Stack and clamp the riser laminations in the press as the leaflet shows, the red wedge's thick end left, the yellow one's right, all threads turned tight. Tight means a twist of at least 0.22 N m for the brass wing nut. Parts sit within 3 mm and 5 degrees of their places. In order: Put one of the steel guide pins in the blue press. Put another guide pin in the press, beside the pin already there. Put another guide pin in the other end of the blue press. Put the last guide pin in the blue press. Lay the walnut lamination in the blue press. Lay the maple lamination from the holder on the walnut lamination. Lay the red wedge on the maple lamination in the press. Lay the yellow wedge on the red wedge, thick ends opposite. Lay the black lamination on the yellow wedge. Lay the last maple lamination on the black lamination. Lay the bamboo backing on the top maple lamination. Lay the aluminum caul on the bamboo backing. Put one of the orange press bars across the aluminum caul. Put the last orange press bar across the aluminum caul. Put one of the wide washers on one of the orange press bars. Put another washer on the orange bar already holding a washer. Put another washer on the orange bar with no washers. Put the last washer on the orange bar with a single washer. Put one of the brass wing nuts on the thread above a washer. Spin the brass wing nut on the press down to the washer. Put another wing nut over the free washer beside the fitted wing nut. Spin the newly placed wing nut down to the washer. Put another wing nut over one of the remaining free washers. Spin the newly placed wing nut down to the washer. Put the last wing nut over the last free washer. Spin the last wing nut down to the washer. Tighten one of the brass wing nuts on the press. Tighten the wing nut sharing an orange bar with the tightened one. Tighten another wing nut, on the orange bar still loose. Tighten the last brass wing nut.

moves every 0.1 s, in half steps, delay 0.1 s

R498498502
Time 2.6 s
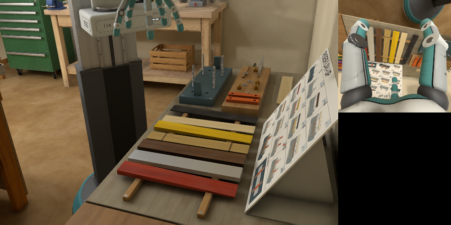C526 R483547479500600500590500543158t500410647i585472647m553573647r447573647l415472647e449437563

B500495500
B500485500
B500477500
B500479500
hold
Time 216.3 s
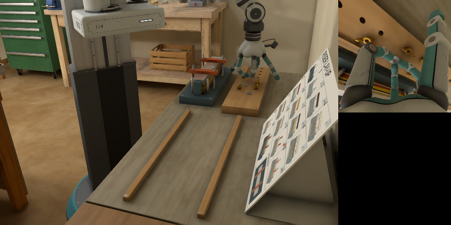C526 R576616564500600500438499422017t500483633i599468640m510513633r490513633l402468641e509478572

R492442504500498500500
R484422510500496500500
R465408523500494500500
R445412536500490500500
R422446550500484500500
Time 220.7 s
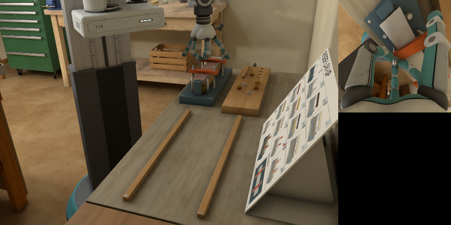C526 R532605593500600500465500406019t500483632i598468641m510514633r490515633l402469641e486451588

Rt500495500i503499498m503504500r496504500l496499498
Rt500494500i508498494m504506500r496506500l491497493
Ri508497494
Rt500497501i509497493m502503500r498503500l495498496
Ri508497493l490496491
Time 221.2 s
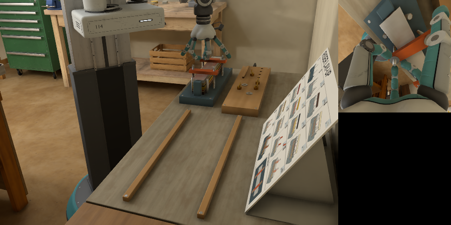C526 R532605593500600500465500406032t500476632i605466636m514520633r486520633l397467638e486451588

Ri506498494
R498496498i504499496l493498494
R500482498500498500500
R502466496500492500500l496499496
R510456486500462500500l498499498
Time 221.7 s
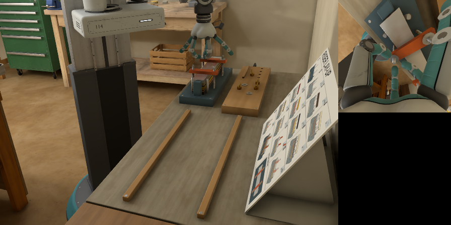C526 R532603592500600500466500406033t500475633i612464630m514520633r486520633l389464631e485451588

R523456475500430500500
R531472469500414500500l498499498
R531490467500408500500
R531500467500406500500l499500499
R533500465500406500500
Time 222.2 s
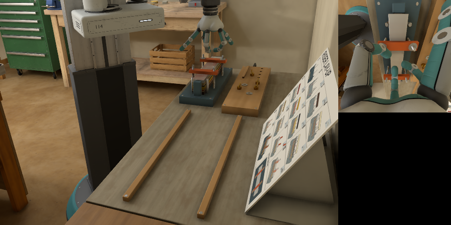C526 R540596584500600500544500410033t500475633i612464630m514520633r486520633l387463629e482449583

R531500465500406500500
R531500467500404500500
R531498467500404500500l498499498
R531498467500406498500
R531500467500406498500
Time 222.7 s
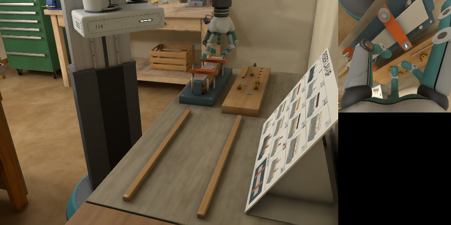C526 R548596576499600500595501470033t500475633i612464630m514520633r486520633l388464630e486452580

R529500467498406500500l499500499
R531500467498406500500
R533498467500404498500
R531500465500404500500
R531500465500402500500l498499498
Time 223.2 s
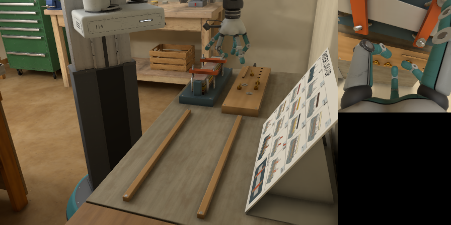C526 R559596566500600500577500563033t500475633i612464630m514520633r486520633l389464631e492457574

R533500467500402500500
R533504467500402498500
R531518467498404498500l499500499
R527536469498412498500
R519560481500442498500
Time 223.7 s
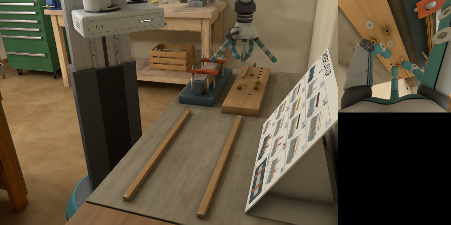C526 R568601556500600500498500600033t500475633i612464630m514520633r486520633l387463629e499464570

R508572492500472500500
R500564496500488500500
R498546498500494498500
R498532500
R496524502
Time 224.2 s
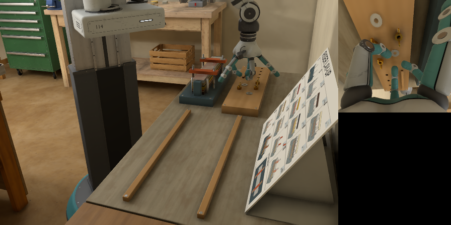C526 R569616555500600501483499599033t500475633i612464630m514520633r486520633l387463629e505473567

R496512502
hold
hold
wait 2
R498504502498500500500
R498512504
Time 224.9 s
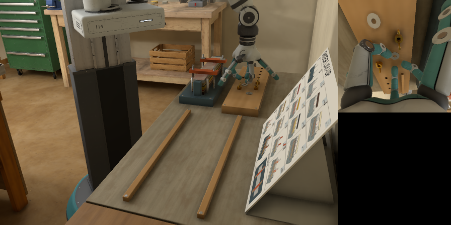C526 R569619555500600500484500599033t500475633i612464630m514520633r486520633l387463629e507476567

R498514504
R498514502
R496512500
R496508500
R498504502
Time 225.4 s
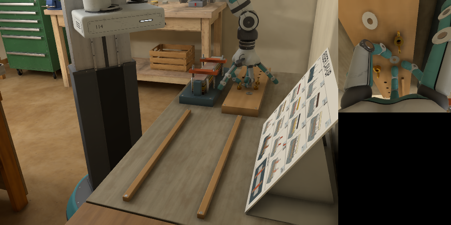C526 R569623555500600500484500599033t500475633i612464630m514520633r486520633l387463629e508478567

R498500502
hold
Rt500502500m499499500r501499500
Rt500505500m497496500r503496500
hold
Rt500504500m497496500r502496500
Rt500504500m497496500r502496500
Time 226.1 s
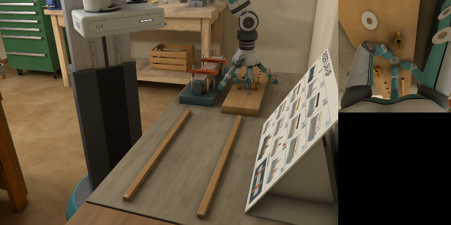C526 R569623555500600500484500599026t500480632i612464630m512517632r488517632l387463629e509479567

Rt500504500m497496500r502496500
Rt500504500m497496500r503496500
Rt500504500m497496500r503496500
Rt500501499m500499499r501500499l501500501
Rt500503497i497501503m498498497r502498497l504501503
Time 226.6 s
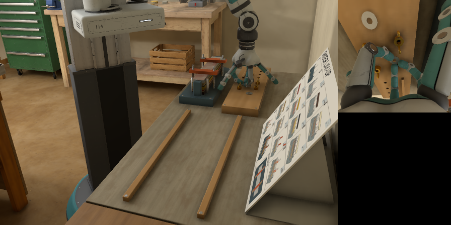C526 R569623555500600500484500599017t500484633i612464630m510513633r490513633l387463629e509479567

Ri495502505l506502505
Ri494502505l506502505
Ri494502505l506502505
Ri494502505l506502505
Ri494502504l506502505
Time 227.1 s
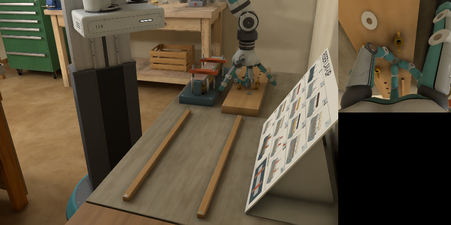C526 R569623555500600500484500599017t500484632i606466635m510514632r490514632l393465634e509479567

R498496500i494502504l506502504
R498488500i495501503l506502504
R498476502i494502504
R498466502i494502503l504501503
R496462502
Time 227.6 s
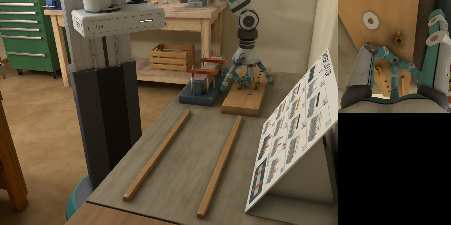C526 R569621555500600500484500599017t500484632i599468640m510514632r490514632l402468641e508477568

R494462500
R494458500i499500501l499500499
R490438500
R476422497
R444426492l501500500
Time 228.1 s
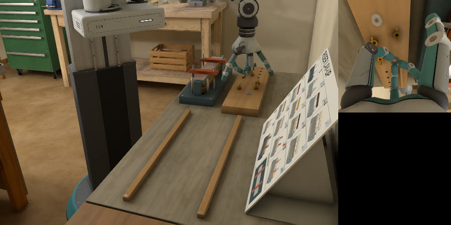C526 R568607555500600499484501599017t500484632i594470643m510514632r490514632l403469642e499465569

R414440487
R398462483l503501502
R398482483
R414496487
R438504492
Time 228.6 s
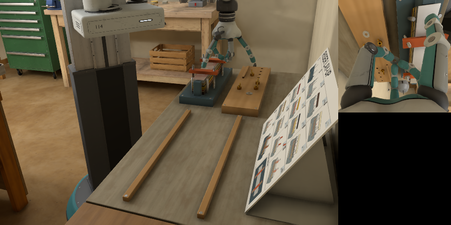C526 R547596552500600500484501599017t500484632i593470643m510514632r490514632l405469643e486453568

R466512495
R486516498
R494512500
hold
hold
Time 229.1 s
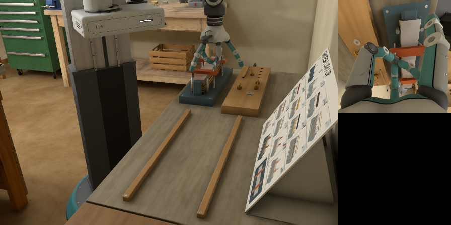C526 R538599550500600500484500599017t500484632i593470643m510514632r490514632l406470643e484451567

hold
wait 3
R498504500
R496510500
R496512500
R498510500
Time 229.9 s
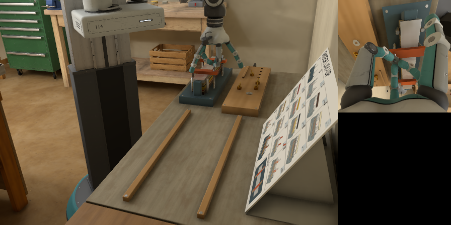C526 R538601550500600500484500599017t500484632i593470643m510514632r490514632l406470643e485452566

hold
hold
hold
R496506500
R496512500
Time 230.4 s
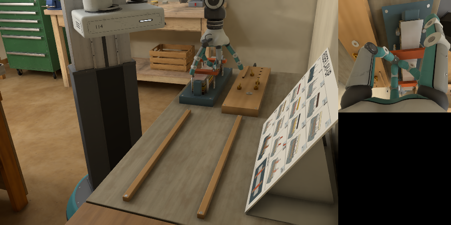C526 R538602550500600500484500599017t500484632i593470643m510514632r490514632l406470643e485453566

R498514500
R498512502
hold
R496502500
hold
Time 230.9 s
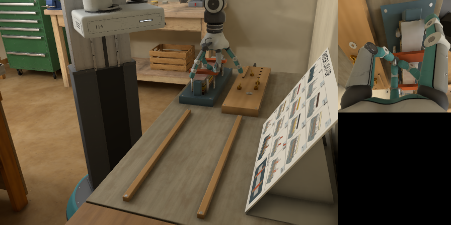C526 R538605550500600500484500599017t500484632i593470643m510514632r490514632l406470643e488455566

hold
Rt500502499m499498499r501498499
Rt500501500m500499500r500499500
Rt500499500m500501500r500501500
hold
Rt500498500m501501500r499501500
Rt500496500i506498496m502503500r498503500l494498496
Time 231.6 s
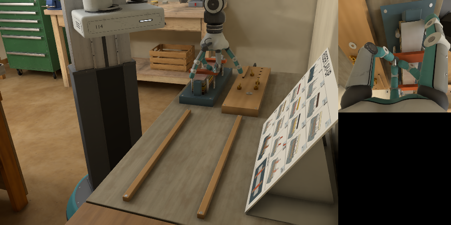C526 R538605550500600500484500599018t500483632i593470643m510514632r490514632l406470643e488455566

Rt500493500i513496492m505505500r496506500l488496492
Ri513496491m504505500r496505500l485495490
Rt500496500i512496491l488496491
Rl492497493
R498496502t500499500i508497493
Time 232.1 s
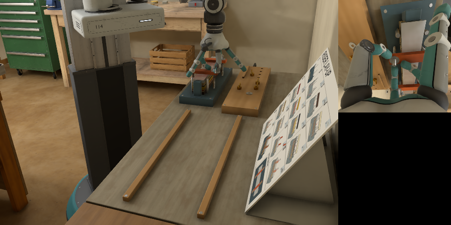C526 R538605550500600500484500599032t500476632i606466636m514519632r486520632l391465633e488455566

R498484502i506498494l497499497
R502470498i506498494l497499497
R518456489500494500500
R541454477500486500500i502499498l497499497
R563484464500480500500
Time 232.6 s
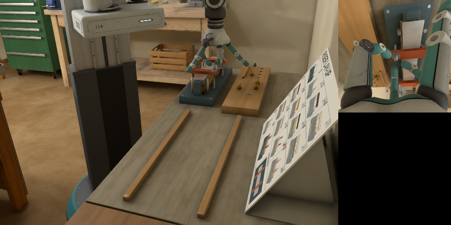C526 R541598548500600499480500598033t500475632i610464632m514520632r485520632l389464631e485452566

R579522456500476500500
R581550454500476500500i504499496
R575560458500478498500
R561556466500482498500
R547546471500486498500i503499497
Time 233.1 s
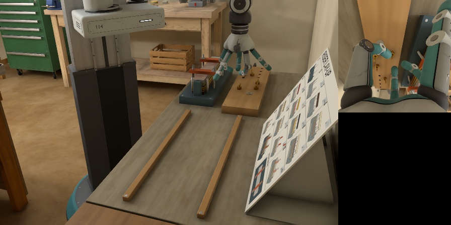C526 R562608537499600500460500592033t500475632i610464632m514520632r485520632l389464631e500469559

R533538481500490498500
R520532489498494498500
R508526496498496498500
R500520500i504499496
R498510502
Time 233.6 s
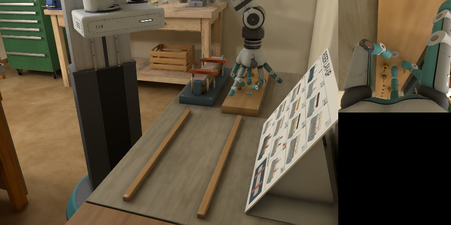C526 R569618533500600500454500589033t500475632i610464632m514520632r485520632l389464631e505478556

hold
hold
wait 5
R496496502
hold
hold
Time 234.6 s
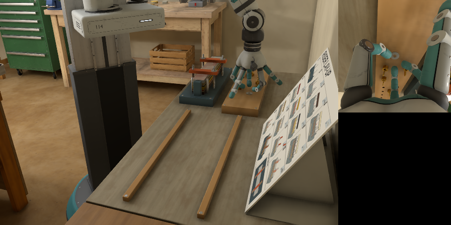C526 R569618533500600500454500589033t500475632i611464631m514520632r485520632l389464631e505478556

hold
R498486500500504500500
R498472500500512500500
R498460502500538500500
R496456502500566500500
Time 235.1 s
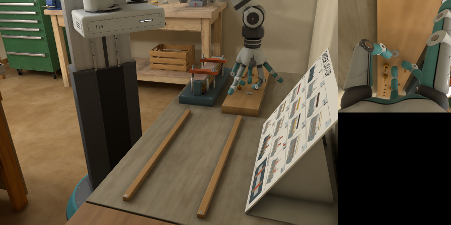C526 R569615533500600500461500592033t500475632i611464631m514520632r485520632l389464631e504477556

R498454502500584500500
R496458502500592500500
R498460502500594500500
R498464502500590500500
R498480502500576500500
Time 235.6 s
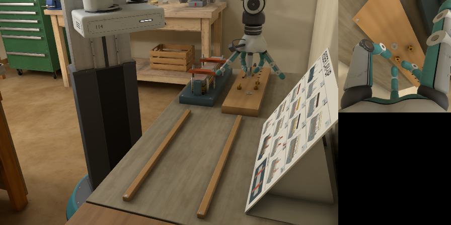C526 R569603534500600500548500588033t500475632i611464631m514520632r485520632l389464631e499469558

R498496502500558500500
R498510500502532500500
R496516500500512500500
R496510500
hold
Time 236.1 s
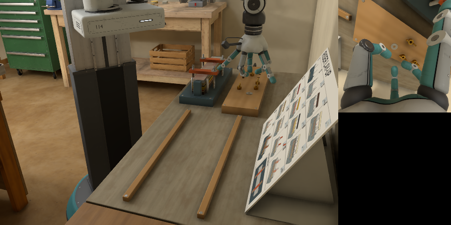C526 R569605533500600500571501571033t500475632i611464631m514520632r485520632l389464631e500470558

R498498502
hold
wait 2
R498512500
R498526500502498498500
R498532500
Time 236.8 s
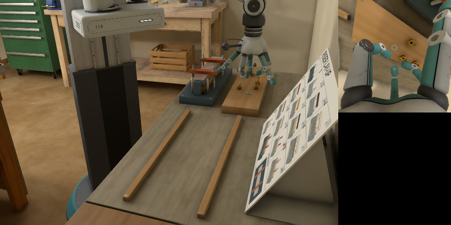C526 R569607534500600500570500571033t500475632i611464631m514520632r485520632l389464631e501471558

R498532500i502499498
R496530502i502499498
R492532504
R490532504i499500502
R486534504i496501504
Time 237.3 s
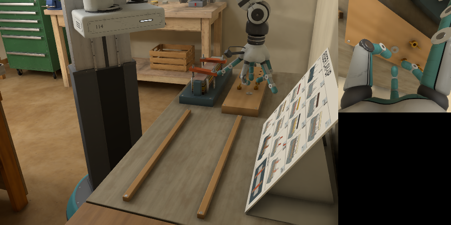C526 R570613533496600503570501572033t500475632i619461622m514520632r485520632l389464631e504477556

R484538506i494502506
R482540507i491503510
R484546508i490503511
R480548507i488504513
R478550507i486505515
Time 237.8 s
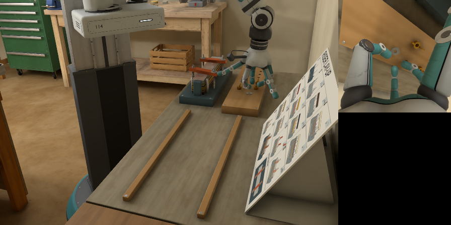C526 R572616533495600505570500572033t500475632i624459615m514520632r485520632l389464631e507483555

R472556509t500502500i484506517m499499500r501499500
R488522504t500505500i497501503m497496500r503496500
Ri502500499
Rt500504501i503499498
Rt500504501m497496501r502497501
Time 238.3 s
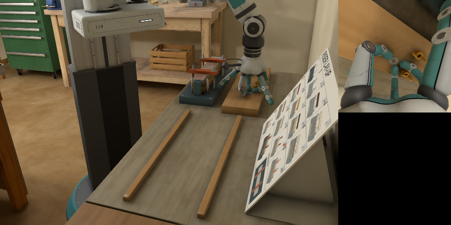C526 R569623534499600501570500571024t500480632i612464629m512516632r488517632l389464630e507482555

Rt500504501r502497501
Rt500504500m497496500r502496500
Rt500505500m497496500r503496500
Rt500500499m500499500r500499500l499500499
Rt500502498i498501502m499498498r501498498
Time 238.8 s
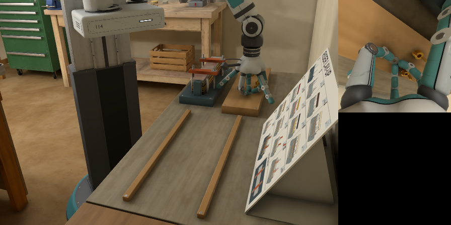C526 R569623534500600501570499571017t500484633i613463629m510513634r490514633l389464631e507482555

Rt500503497i494502505m498497497r502497497l503501503
Rl505502504
Ri494502505l506502505
Ri494502505l505502504
Ri494502505l506502504
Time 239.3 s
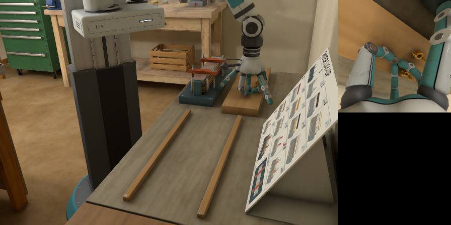C526 R569623534500600501570499571017t500484632i607465634m510513633r490514632l394466636e507482555

R500498500i494502505l505502504
R500488500i494502504l505502503
R500476500l505501503
R500460500l502500501
R498446500i496501502l503501502
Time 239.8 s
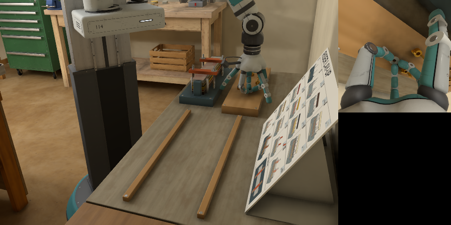C526 R569619534500600501570499571017t500484632i599468640m510513633r490514632l402468641e505479556

R498430500
R496418500i496501502
R488414506
R472416513
R441436528500498500500
